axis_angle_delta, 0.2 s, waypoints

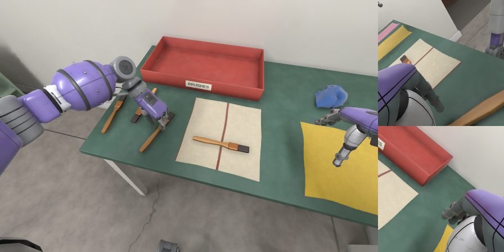R 432 -272 183, 0 0 -100, 99 14 0, 96, tips 15 -12 123, 21 106 124, 4 106 125, -13 107 122. L 451 226 42, 0 0 -100, 26 97 0, 19, tips 15 -23 124, 15 -71 126, 7 -43 74, -10 -40 66. Base. Head 15 55. Camera 137 19 548, 55 15 -82, 26 -97 0

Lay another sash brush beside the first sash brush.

right position: 0.0 0.0 0.0
left position: 0.1 0.0 -1.4; rotation: 0.52 -0.85 0.10 0.2; thumb: 0.0 0.0 0.0; index: -0.1 0.0 0.0; middle: 0.0 0.0 0.0; ring: 0.0 0.0 0.0
base: 0.0 0.0 0.0
